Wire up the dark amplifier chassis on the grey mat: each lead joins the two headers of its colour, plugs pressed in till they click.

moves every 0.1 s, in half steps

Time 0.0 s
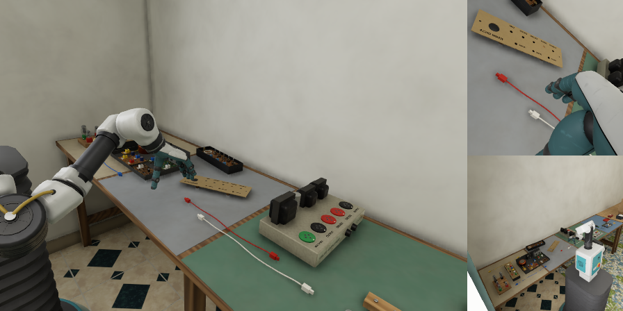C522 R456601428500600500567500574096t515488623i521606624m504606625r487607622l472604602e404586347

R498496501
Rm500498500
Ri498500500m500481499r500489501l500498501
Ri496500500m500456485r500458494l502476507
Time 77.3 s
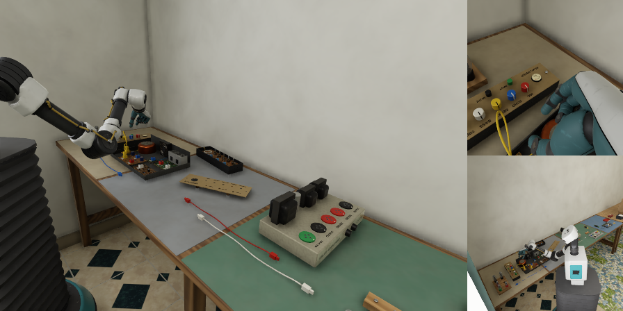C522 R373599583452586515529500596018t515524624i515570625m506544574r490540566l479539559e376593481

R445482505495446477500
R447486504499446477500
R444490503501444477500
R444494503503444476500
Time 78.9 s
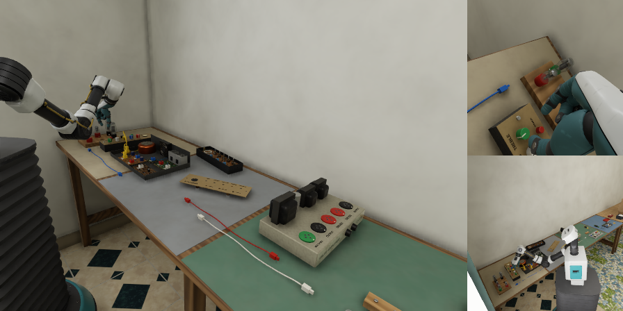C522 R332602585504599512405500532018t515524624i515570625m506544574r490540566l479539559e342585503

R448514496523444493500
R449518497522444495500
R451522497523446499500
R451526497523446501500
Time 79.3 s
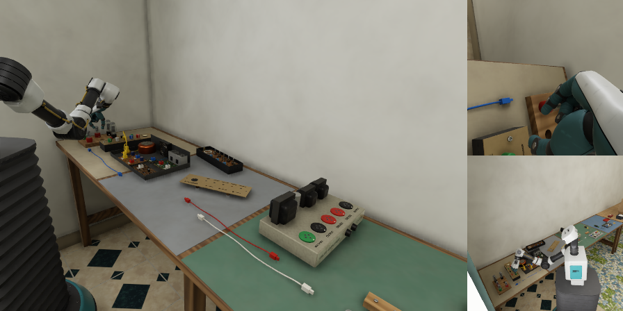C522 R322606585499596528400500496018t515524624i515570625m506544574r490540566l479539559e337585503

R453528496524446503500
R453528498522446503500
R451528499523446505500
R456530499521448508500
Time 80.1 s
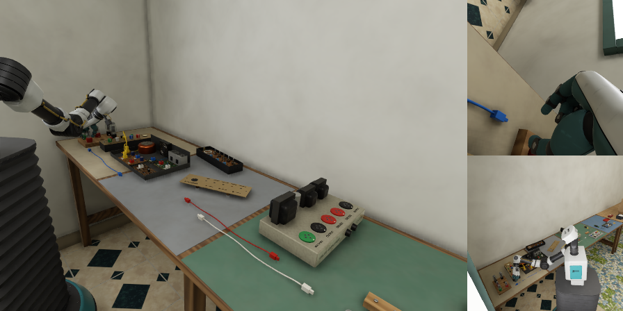C522 R307621586471587541418500442018t515524624i515570625m506544574r490540566l479539559e333582505

R497512497
hold
hold
hold
R502510493508502506500t500502500i500499500
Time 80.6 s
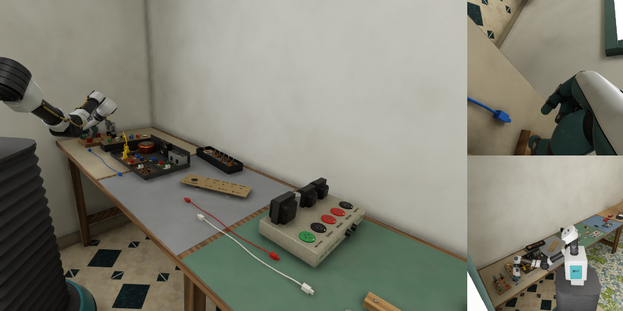C522 R307621586471586541418500443018t515524624i515570625m506544574r490540566l479539559e333583505

R504524486519504513500t500507499i501494499m500500499r500500499l500500499
R510542478532506521500t500502500i500498500m500500501r500499500l500499500
R510548478541506525500t500507499i500494499m500500499r500500499l500500499
R508556481539506523500t500501500i500501500m500500501r500500501l500500501
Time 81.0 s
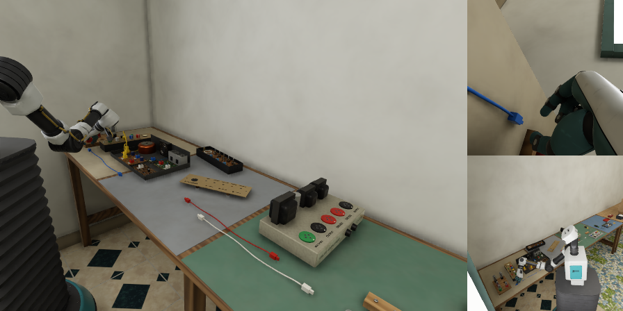C522 R309630583462570560416501446010t515530624i515566625m506544574r490540565l478539559e338595493

R504552486531506519500t500506499i500495499m500500499r500501499l500500499
R499542496518504511500t499500500i500499500m500500501r500500501l500500501
R496530501t500505499i500494499m500500498r500500498l501500499
R494514502t500495501i500502501m500500501r500500501l501500501
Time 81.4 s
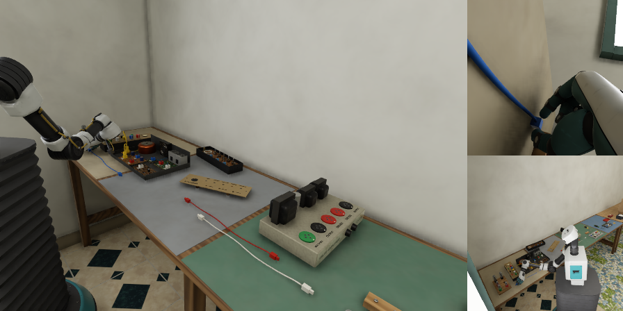C522 R309637583459561568415500448007t515532624i516564624m506543574r490540566l478539559e341600487

Ri499503501
Rt500495501r500500501l500500501
R499496498
hold
Rt500506500i500495500
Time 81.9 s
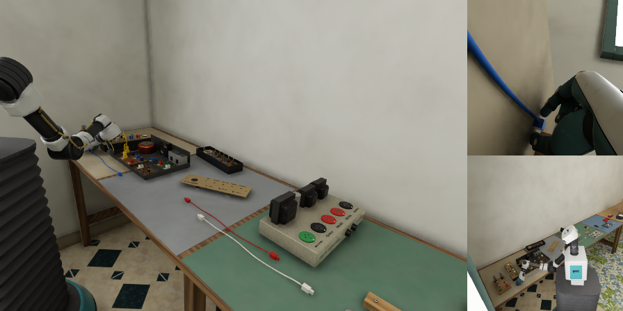C522 R309638583459561568415500448012t515528624i515566625m506543574r490540566l479539560e341600487

hold
Ri501495500
Rt500505500i501495500
Rt500504500i501495500
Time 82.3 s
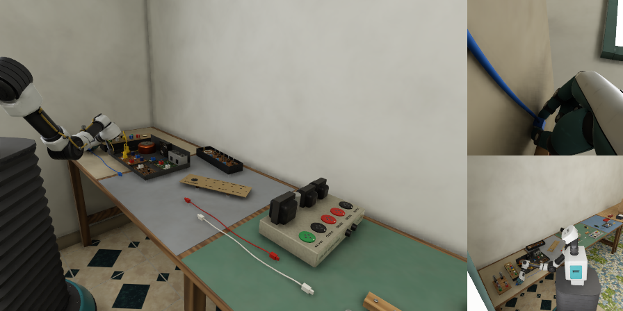C522 R309638583459561568415500448003t515534625i516561626m506543574r490540566l479539560e341600487

Rt500505500i500495500
Rt500503499i500496499
Rt500508497i501491497m500500498r500500498l500500498
Rt501510496i502490496m500500497r500500497l501500497
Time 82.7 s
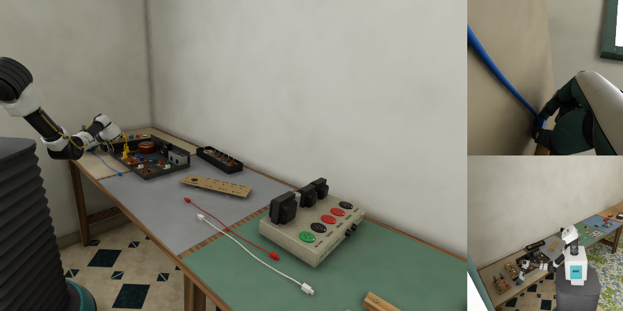C522 R309638583459561568415500448000t515536624i516559626m506544574r490540565l479539559e341600487

Rt501506498i501494498m500500497r500500497
Rm500500497r500500497l501501497
Rm500500497r500500497
Rm500500497r500500497l500500498
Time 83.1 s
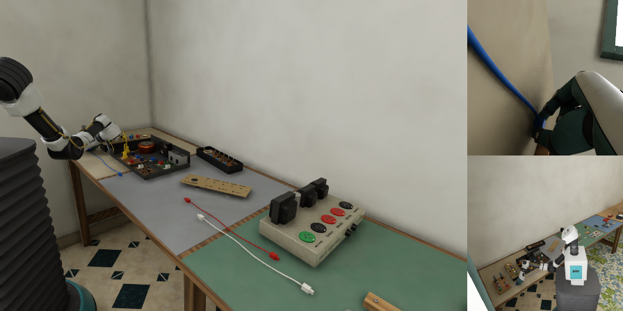C522 R309638583459561568415500448001t515536624i516559626m506544570r490540561l479540555e341600487

Rt500505498m500500497r500500497l500500498
hold
Rm500500497r500501498l500501499
hold
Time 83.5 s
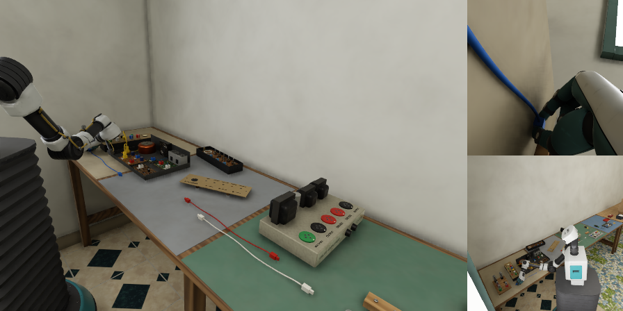C522 R309638583459561568415500448001t515536624i516559626m506544567r490540559l479540553e341600487

hold
Rr499502499
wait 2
R497470499
R501444497500502500500
R512428492493516498500
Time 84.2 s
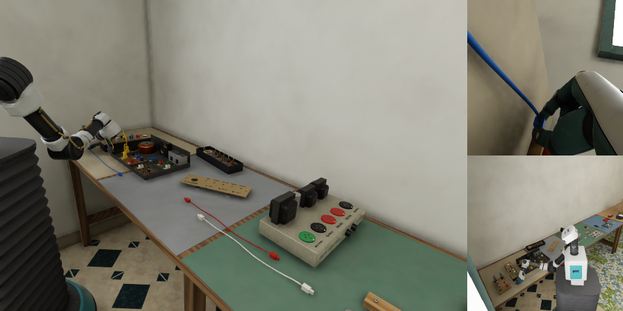C522 R309633583459561568415500448001t515536624i516559626m506544566r490542558l478541553e341601486

R525432486486532494500
R530444482479542492500
R532452483476546491500
R536462482475548493500t500506499i501493498l500500499
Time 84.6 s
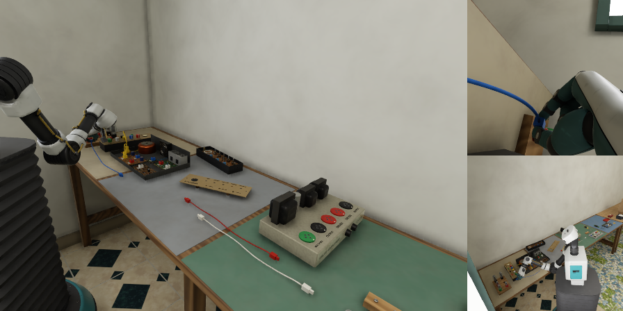C522 R316623580479571567404500471001t515536624i516559626m506544566r490542558l478541553e339604481

R537462484475550495500t500505499i501494498
R537464484476548497500
R537462484476548497500t501506498i501494498
R539464483475548500500
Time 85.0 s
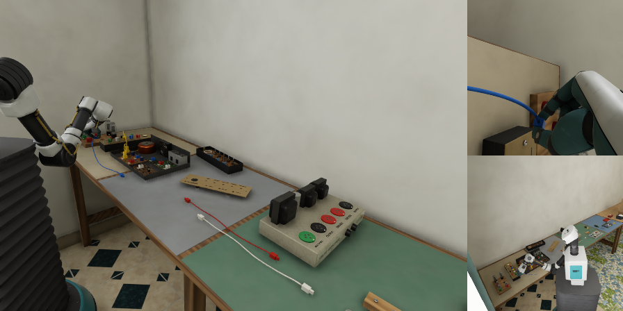C522 R323617577499580560400500499001t515535624i516559625m506544566r490542558l478541552e336605480

R538468486473548502500
R538474486475548506500t500505499
R540480487477548505500
R541484485477548507500
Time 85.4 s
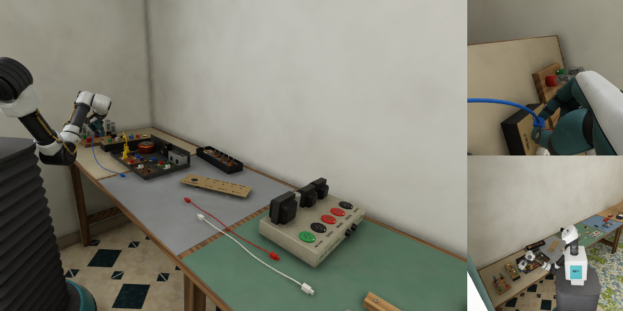C522 R332612574514590542405500531001t515535624i516559625m506544566r490542558l478541552e336604481

R540484487478548509500
R541486485476548512500
R542486487479548513500
R543484484480548515500
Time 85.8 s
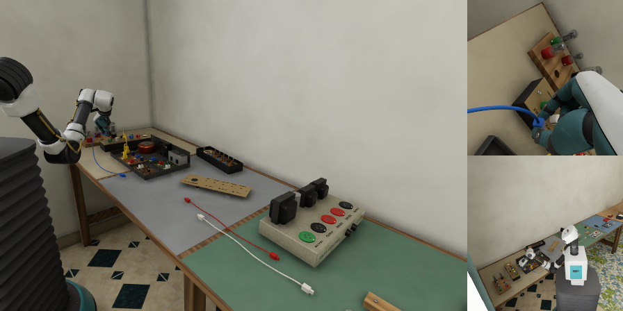C522 R342610571518596520422502563001t515535624i516559625m506544566r490542558l478541552e340603483

R544484486482548516500
R543486484483548518500
R543490484485548519500
R545494484486548521500
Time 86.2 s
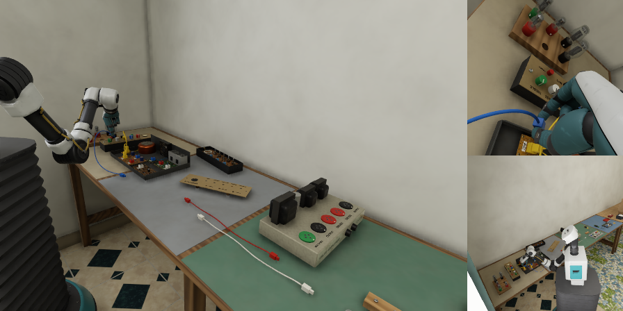C522 R350608567510599503446503584001t515535624i516559625m506544566r490542558l478541552e349602482

R545496484488548523500
R547496483488548523500
R546496481491548524500
R546494481493548523500
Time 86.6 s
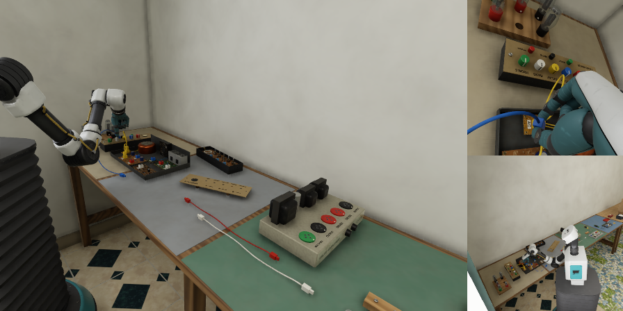C522 R359608564494600495476504597001t515535624i516559625m506544566r490542558l478541552e361602478

R546494481495548525500
R546496481498548526500
R546498479498548526500
R546498479500548525500
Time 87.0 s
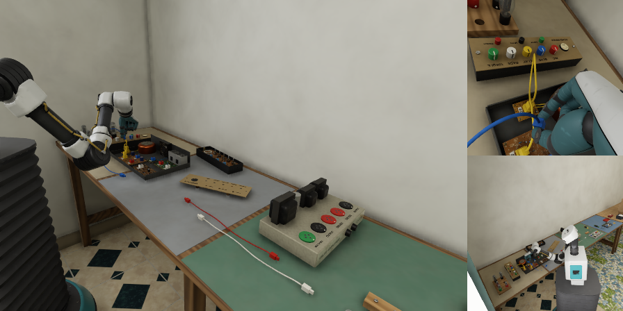C522 R368608561475597497507505600001t515535624i516559625m506544566r490542558l478541552e375601469

R546498479504548526500
R547500477506548525500
R545502475508548525500
R545502477510548524500
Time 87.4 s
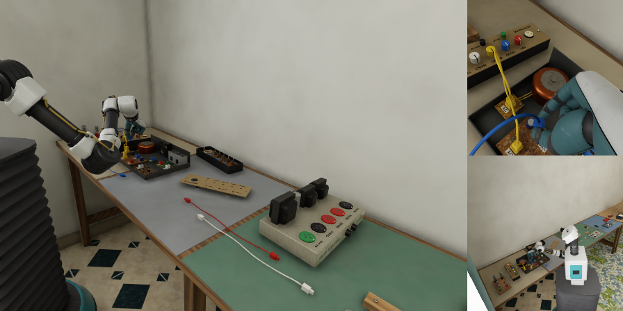C522 R377608557460591510538506592001t515535624i516558625m506544566r490542558l478541552e391595455

R543502478510550524500
R543502476512548524500
R541506476513546521500
R532528481512538517500
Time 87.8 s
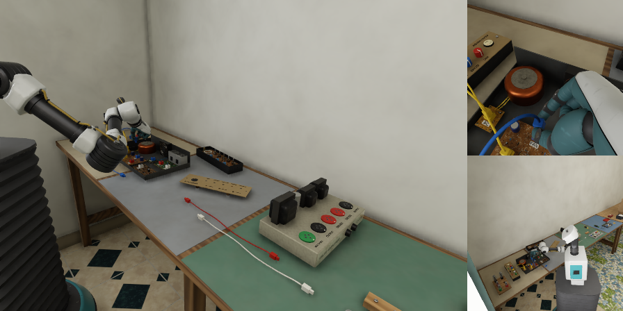C522 R386609554453583531564508576001t515535624i516558625m506544566r490542558l478541552e403585441

R521552487510528512500
R508564493
R501556497503506501500
R498532501
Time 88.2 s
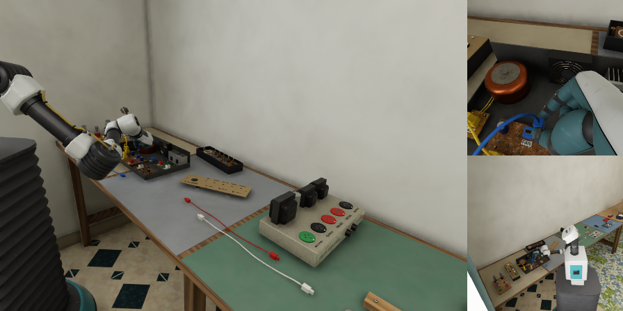C522 R389620552453579540573508568001t515535624i516558625m506544566r490542558l478541552e398591435

hold
hold
hold
hold
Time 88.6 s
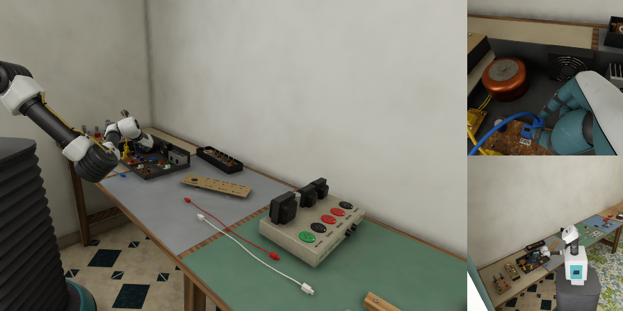C522 R389622552453579541573508568001t515535624i516558625m506544566r490542558l478541552e396592435

hold
R499496503
hold
hold
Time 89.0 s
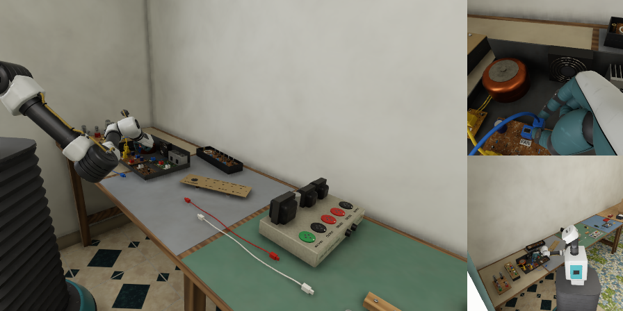C522 R389621553453579541573508568001t515535624i516558625m506544566r490542558l478541552e396592435

hold
R492502507497498503500
R484508516495496504500
R478514522494496506500
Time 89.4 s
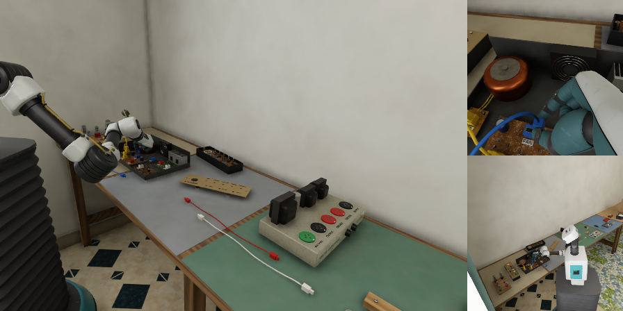C522 R388622554452579539572510569001t515535624i516558625m506544566r490542558l478541552e394594438

R476518522494496506500
R482516516
R492512507498498501500
R498508501
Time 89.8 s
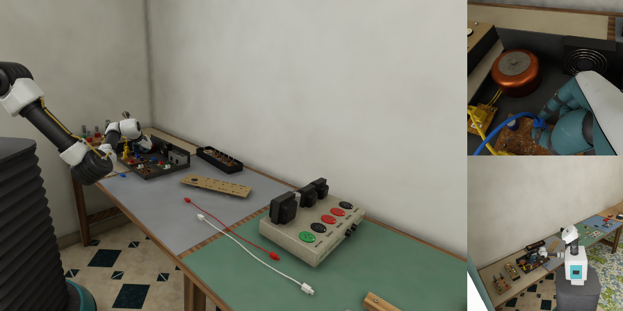C522 R384626557449578535570515570001t515535624i516558625m506544566r490542558l478541552e388599442

R499506498
R497504499
R497504499t501506498i500495498
R497504499499500498500
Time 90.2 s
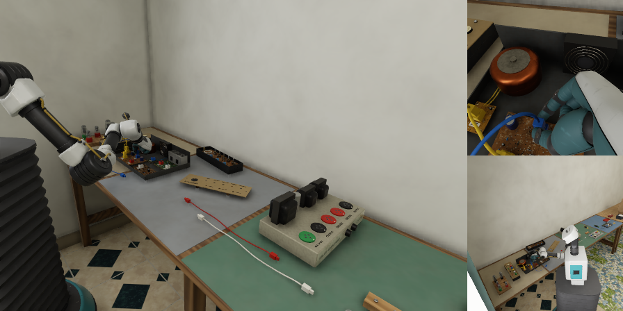C522 R384627557449578535570514570001t515535624i516558625m506544566r490542558l478541552e387600442

R496506501497498497500t501507498i501494498
R494506502495496491500t501508498i501493498m500501499
R494506502494496489500t500509497i501491497m500501498r500500499l500501499
R497506499496498495500t500510497i502490497
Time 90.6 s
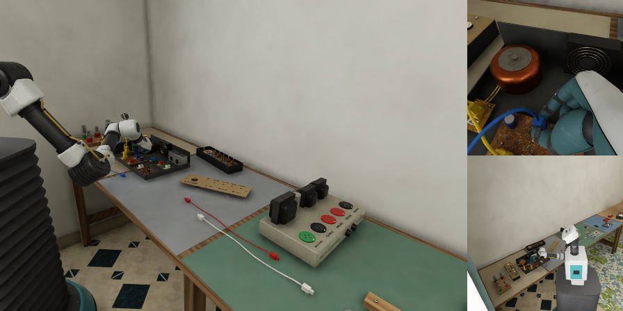C522 R384628557451581533569513571001t517536624i516558625m507544565r490542558l478541552e385601444

R499506498499502503500t500512496i502488496m500500498r500501498
R499506496501502504500t500513496i502487496
hold
hold
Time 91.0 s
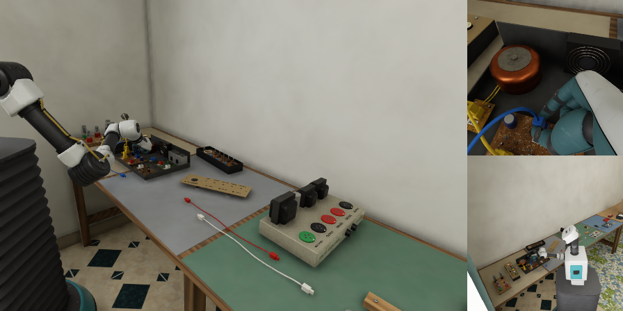C522 R384628557451581534570513571000t517536624i516558625m507545563r490543556l478542551e385601443

Ri502487495
hold
R497506497501500502500t501522491i504478490m500500501r500499501
R499506496503500503500t503535482i507467481
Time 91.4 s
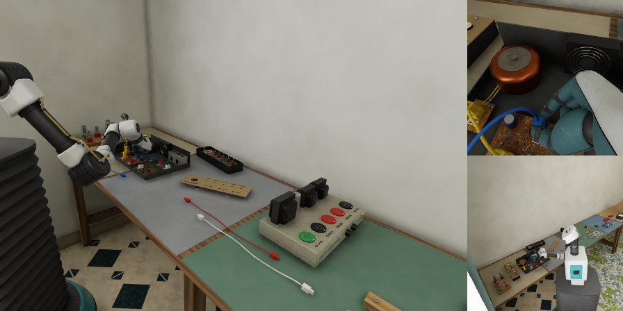C522 R384628557451580534569512571000t517536624i516558625m507545563r490543556l478542551e386601443

R498506494505500503500t503537479i507464478
R498504494507500502500t503537479i507464478m500500499r500501499
R496506495507500502500
R496510495507500502500t503536480
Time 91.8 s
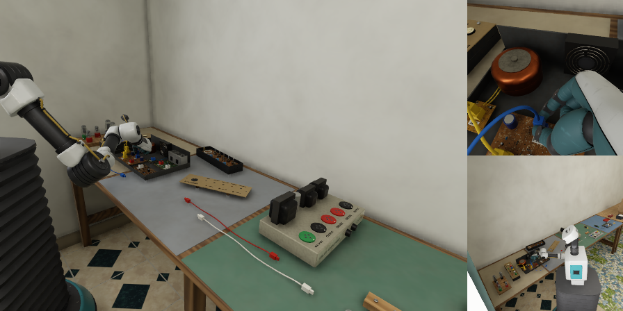C522 R384628557450578538569510571000t516538623i516558625m507545563r490543556l478542551e387600440

R496514495507500502500
R498516494
R497518497
R497520497496498501500
